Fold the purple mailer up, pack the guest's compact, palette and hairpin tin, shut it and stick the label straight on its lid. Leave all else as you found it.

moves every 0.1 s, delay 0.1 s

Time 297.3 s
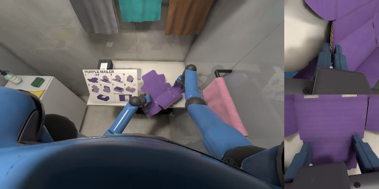C561 R583699371490599491428499569074e573625301 L519691342548575545586450493008e449652249

L499506497518537520500
L498505499521537523500
L499504500524533526500
L502502500527524527500
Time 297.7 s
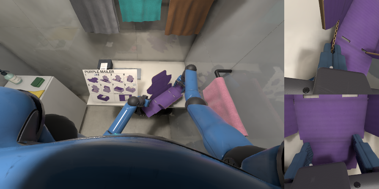C561 R583699371490599491428499569074e573625301 L518693339549577540577483438005e448652248

L504501499529515526500
L506502498529507521500
L506503497529503517500
L506504498530503516500
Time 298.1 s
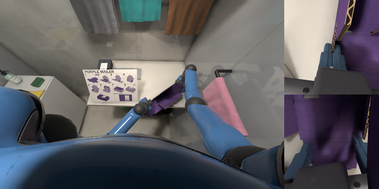C561 R583699371490599491428499569074e573625301 L519694337531569565554544428004e442651246

L506504498530504516500
L506502498521504512500
L504500500509502505500
hold
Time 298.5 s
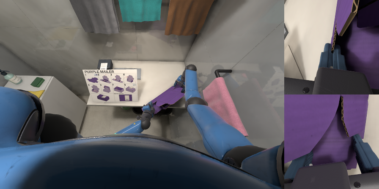C561 R583699371490599491428499569074e573625301 L521695335524548585540575447004e440651247

L502501503501500501500
hold
hold
L503499504487497494508
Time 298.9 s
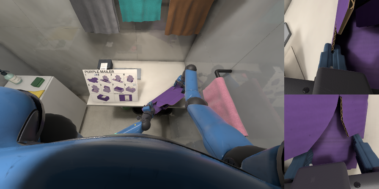C561 R583699371490599491427499569074e573625301 L521695335523547585539575447004e440651247

L504497506473495486500
L502497507469496484500
L500498508469497484500
L499499508469496482500
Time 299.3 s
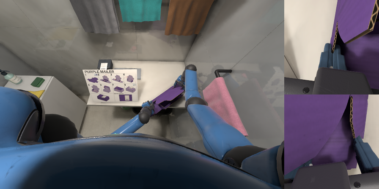C561 R583699371490599491428499569074e573625301 L521694337530570565555543428010e444651247

L499500508471493478500
L500501506473487477500
L501500505474482478500
L495494504480482488500
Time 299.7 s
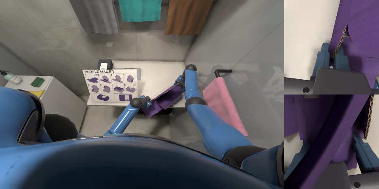C561 R583699371490599490428499569074e573625301 L520693338546579541569497427013e448652249

L481485502489485504500
L472486500495485513500
L470498500495481515500
L477508507496479511500
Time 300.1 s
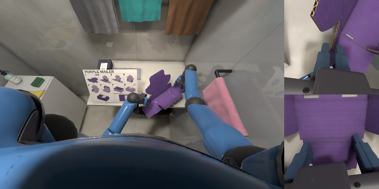C561 R583699371490599491428499569074e573625301 L512688339539585537584484449012e450652250

L490511521499479504500
L503510524501483500500
L515507516502489499500
L521505502502494498500
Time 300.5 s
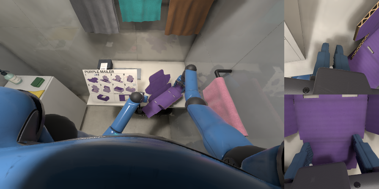C561 R583699371490599491428499569074e573625301 L507692345519588543597489479012e453652255

L523505487500496498500
L526506479497497499500
L532507480493497501500
L535506488491502504500
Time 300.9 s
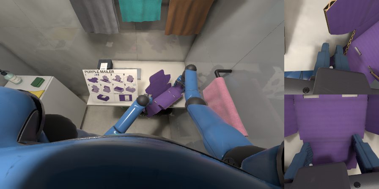C561 R583699371490599491428499569074e573625301 L516694340519588544598487484012e453652255

L533501499490509508500
L530500507490517510500
L527503513491524510500
L521507515494528510500
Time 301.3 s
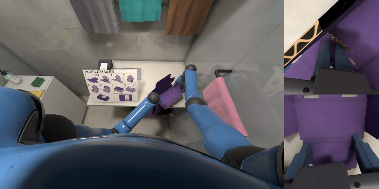C561 R583699371490599491428499569074e572625301 L531695338513595528595496469012e468649270

L515508516497530509500
L510507513500529507500
L505504509502526505500
L500500501502519504500
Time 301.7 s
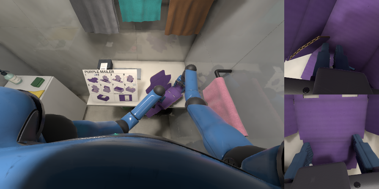C561 R583699371490599491428499569074e572625301 L536697343511597520573506432012e474646276

L495496492501511502500
L490495486500505501500
L485495485
L480496486
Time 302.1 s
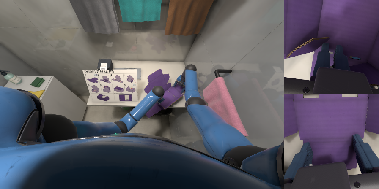C561 R583699371490599491428499569074e572625301 L532695339511597520562509422012e469649271

L475499488
L479502492
L491502497
hold
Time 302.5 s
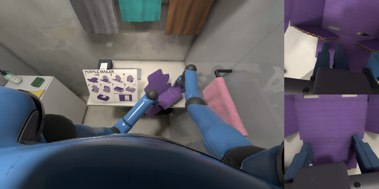C561 R583699371490599491428499569074e573625301 L523694333511597520562509422012e463651265

hold
hold
hold
L502502503
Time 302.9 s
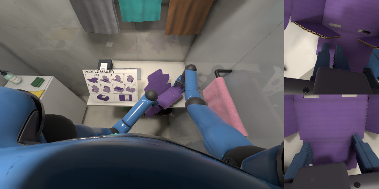C561 R583699371490599491428499569074e572625301 L523694333511597520562509422012e462651265

L503503504
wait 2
L502501502
hold
R494515497500499503500 L500498500500499500540
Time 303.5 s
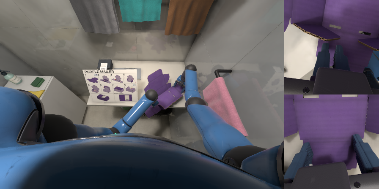C561 R583699371490599491428499569074e572625301 L523694333511597520562509422012e463650266

R483513501500498503500 L495491495500498500540
R471512504499496504500 L491484491499497500540
R467512506499495504500 L489480493497497500540
R467512506500495504500 L488479498495497500540
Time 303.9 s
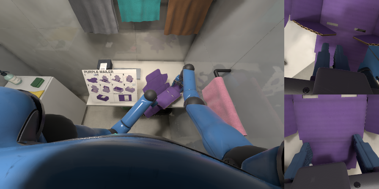C561 R576699373491599490425500566075e567624303 L519689330511597520565508424025e459651264

R469512506500496504500 L488479504494497499540
R472512506500497504500 L493482509494498499540
R477512505500497504500 L503490515495498500540
R483512502 L508498517497499500540
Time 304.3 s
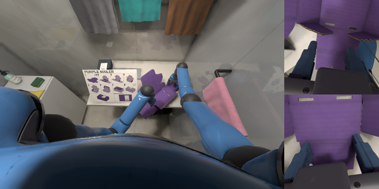C561 R567699376491599490422500562075e564621306 L516680331511599512567501426062e463650268

L506500511
L502501505
R494512498500499503500
hold
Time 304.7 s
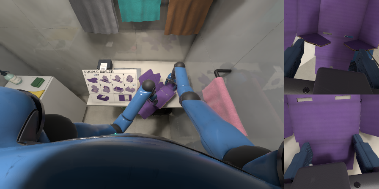C561 R564699376491599489421500562075e563621306 L518680335511599511568500426094e464649271

hold
L500501502
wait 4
L499501502
hold
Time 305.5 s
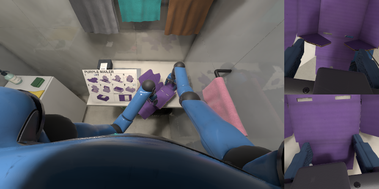C561 R564699377491599490421500561075e563621306 L518680335511599511568500426094e464649271

hold
hold
R493512500500501504500 L500501503500501500500
R492512502 L500501504500503500500
R492512503500501503500 L500502504
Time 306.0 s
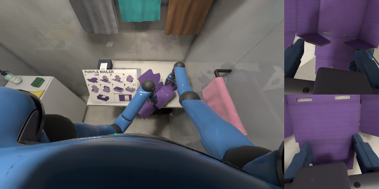C561 R564699377491599490422499562075e563620307 L518680335512599511567501426094e464649271

R492512503500502503500
R493512502 L500502503499500500500
L500501503
hold
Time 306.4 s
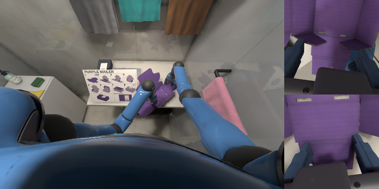C561 R563699378491599490423500564075e563618309 L518680335512599511566500425094e464649271

hold
R502495497499506504460
R508481496498514506460
R506480501498523509460
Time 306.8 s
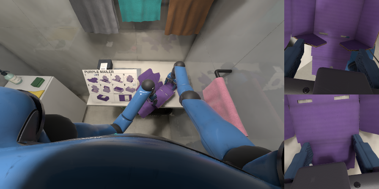C562 R564697376488599489427499569074e563620306 L518680335512599510566500425094e465649270

R498489503499530511460
R494496505499534511460
R492499507499537512460
R491500510499540513500
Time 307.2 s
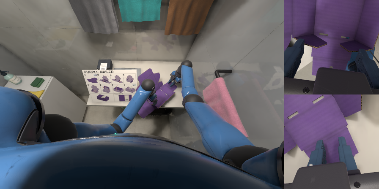C562 R563693378470595497467492594019e568623303 L518680335512599510566500425094e464649270

R493501511498539512500
R496501507499524508500
R498500502500508503500
hold
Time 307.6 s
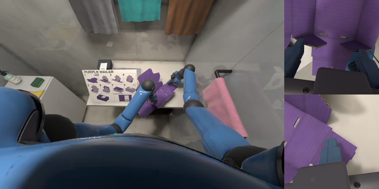C562 R561693382458590512512492599000e570628297 L518680335512599510566500425094e464649270

hold
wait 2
R501500499
R501500499
hold
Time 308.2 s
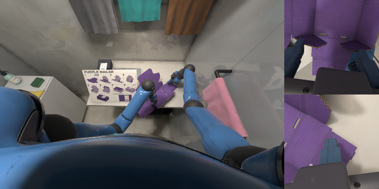C562 R561693381458590512512492599000e570628297 L518680335512599510566500425094e464649270

hold
R500500499 L500500499
R500500498 L500500497 B502501499
R500500496 L501500495 B504502498
R500500494 L501500493 B507503497
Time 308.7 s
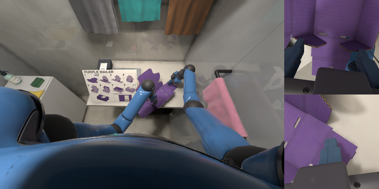C562 R561693381458590512512492599000e570629296 L518680334512599510566500425094e464649270

R500501492500499500500 L500500492500499500500 B509505497
R500501491 L501500490 B511506496
R499501490 L501500489500499500500 B512506496
R499500489500499500500 L501500488 B512506496
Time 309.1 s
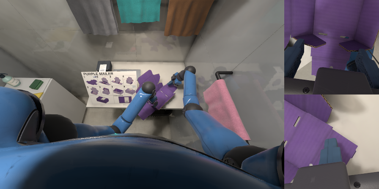C562 R561693378458590512511492599000e569632293 L518680330512599511566500425094e463650267

R500500488 L502500487500499500500 B513507495
R500499488500499500500 L502500486 B513507495
R500500488 L501500486500499500500 B513507495
R500500489500499500500 L501500488 B512507496
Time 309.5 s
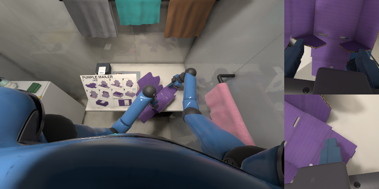C562 R561693373458590511510492599000e569635288 L519680325511599511568500426094e461650264

R500500490 L501500489 B511506496
R499500492500499500500 L501500490499499500500 B509505497
R500500493 L501500492 B507504497
R501499495 L502500494 B505503498
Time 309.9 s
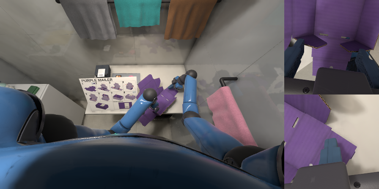C562 R561693368458590511509492599000e569638284 L520680320511599511569500427094e460651261

R501499496 L501500496 B503501499
hold
R500500499
hold
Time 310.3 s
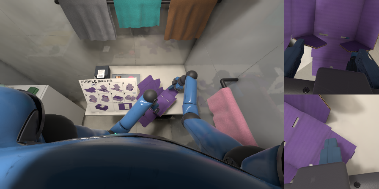C562 R561693367458590511509492599000e568639282 L520680318511599510569500427094e459651261

hold
hold
L501505499497498503500
L502510497494497506500
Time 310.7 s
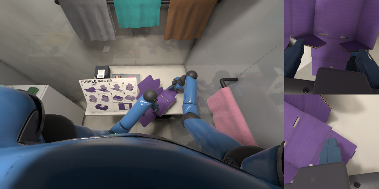C562 R561693367458590511509492599000e568639283 L520680318511599510569500427094e459651261

L501510497496498505500
L500509499
L498510498
L497510497
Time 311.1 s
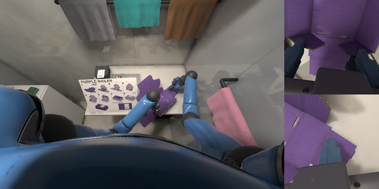C562 R561693367458590511509492599000e568639283 L520684318505600505571500430094e461651263

hold
L498510499
hold
hold
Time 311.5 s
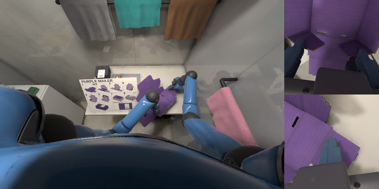C561 R561693367458590511508492599000e568639283 L520685318505600506571500430094e461651263

hold
hold
L501510502499500500500
L502510504
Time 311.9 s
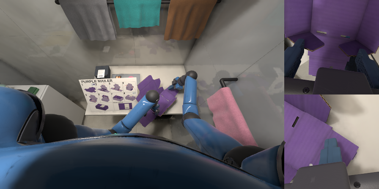C562 R561693367458590511509492599000e568639283 L520685318505600506571500430094e461651263

L502510503
hold
hold
hold
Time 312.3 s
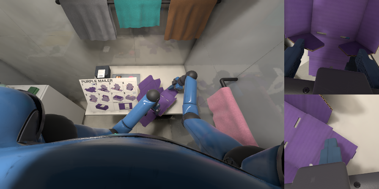C561 R561693367458590511509492599000e569639284 L521685318505600506571500430094e462651264

hold
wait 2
L500512501499500499460
R499501503 L500515501499500500460
R492501509499500503500 L500516500499501500460
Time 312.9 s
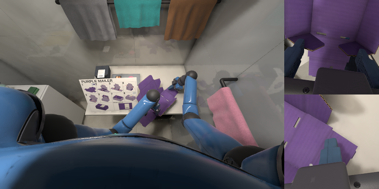C561 R561693368458590511509492599000e568639284 L521685319505600506571500430094e462651264

R483500516499500506500 L500517500
R476500517500500508500 L501517499498501500460
R473500511500499509500 L500517499498500500472
R477500501500500508500
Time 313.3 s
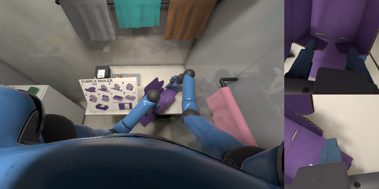C562 R553693372450586510509493599000e567636289 L521686318505600506571500430053e462651264

R484500491499500506500
R497502486498501504500
R507503484496503502500
R510506479492508500500
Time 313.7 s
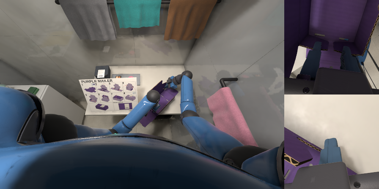C561 R548692369444582510510495599000e567638286 L521686318506600506571500430037e462651263

R508508476489513497500 L499512500
R504508475487519494500
R499508476486523493500
R494507478487524492500
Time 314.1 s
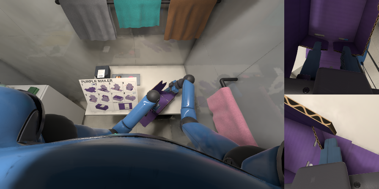C561 R551694359449585508529508595000e566643277 L522686318506600505571500430037e462651264

R489505480488523493500
R484504484490520494500
R481503489493516494500
R481502494496510496500
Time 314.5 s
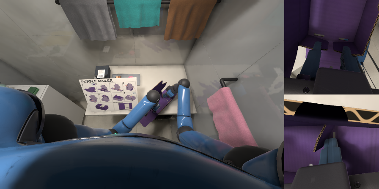C561 R547696350461592509561518577000e561647266 L521686318506600505571500430037e462651264

R483501499499506498500
R489501502
hold
R508501502498500499500
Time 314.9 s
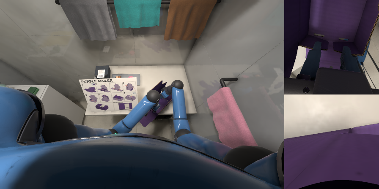C561 R540696348467594510570517570000e558648263 L522686318506600505571500430037e462651264

R520501502497499497500
R526502508496499496500
R527502515495499496500
R528501521494499495500
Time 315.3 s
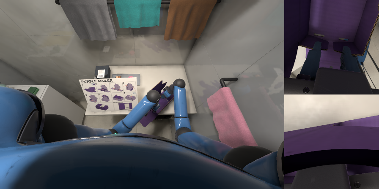C561 R547697350470595507570517570000e560647267 L522686318506600506571500430037e462651264

R532501523494498494500
R541501518494498493500
R549500506493498493500
R551500488495499495500
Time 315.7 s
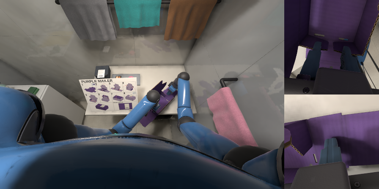C562 R561697357478598497569517570000e564641280 L522686318506600505571500430037e462651263

R546502471496499496500
R526503458
R503502457498500498500
R487502475
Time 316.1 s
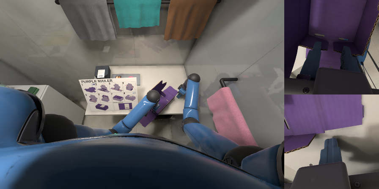C561 R579697344484598491569518570000e566645271 L521686318506600505571500430037e461651264

R479502500
R475502518
R474502525
R470501521
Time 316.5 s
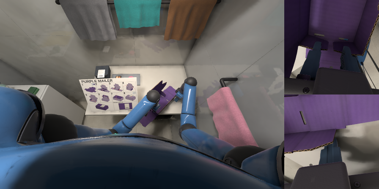C561 R570697344485598490570517570000e564645273 L522686318506600505571500430037e462651264

R467500511
R469500499
R475501489
R481501483
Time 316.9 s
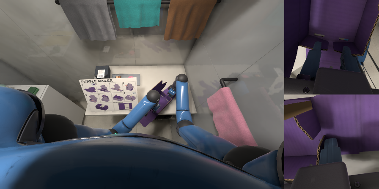C562 R558697347486598490570517570000e561644274 L521686318506600506571500430037e462651263

R487501481
R493501482
R498501485
R500501491
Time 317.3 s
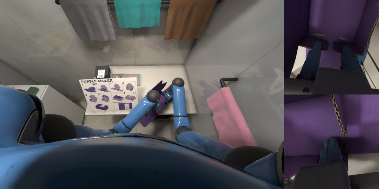C561 R552697339485598490570517570000e559647266 L522686318506600506571500430037e462651264

hold
hold
hold
R502502510498500499500 L499515501
